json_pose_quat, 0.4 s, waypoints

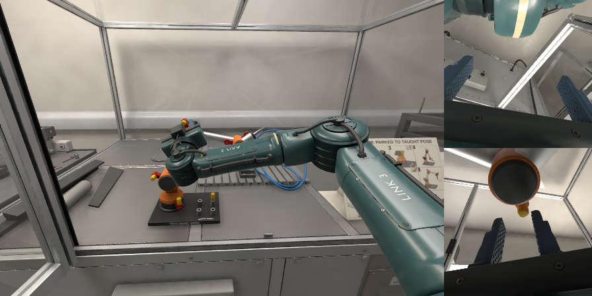R 670 -166 343, 94 -26 23, 34 85 -41, 35. L 152 210 418, 1 11 -99, 11 99 11, 110. Base. Head -24 19. Camera 114 -38 463, 86 -39 -32, -41 -91 0
{"right": {"position": [0.670, -0.166, 0.343], "rotation": [0.738, -0.051, 0.617, -0.270], "gripper": 0.035}, "left": {"position": [0.152, 0.210, 0.418], "rotation": [0.004, 0.057, 0.997, 0.057], "gripper": 0.110}, "base": [0.000, 0.000, 0.000], "head": [-0.427, 0.329]}

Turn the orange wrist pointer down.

{"right": {"position": [0.644, -0.216, 0.321], "rotation": [0.637, -0.193, 0.625, -0.408], "gripper": 0.062}, "left": {"position": [0.152, 0.209, 0.418]}, "head": [-0.425, 0.330]}
